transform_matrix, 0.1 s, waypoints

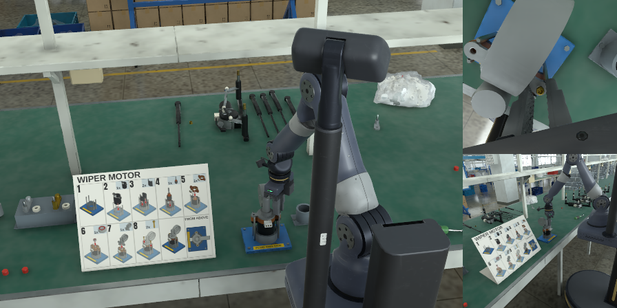R 430 136 125, 1 0 -100, 76 -64 1, 17. Base. Camera -940 446 1200, 84 -10 -53, -13 -99 -2
matrix: 0.644 0.765 0.010 0.430 0.765 -0.644 -0.002 0.136 0.004 0.009 -1.000 0.125; gripper: 0.017
base: 0.000 0.000 0.000

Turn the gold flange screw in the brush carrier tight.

matrix: 0.219 0.976 0.006 0.430 0.976 -0.218 -0.002 0.135 -0.001 0.006 -1.000 0.124
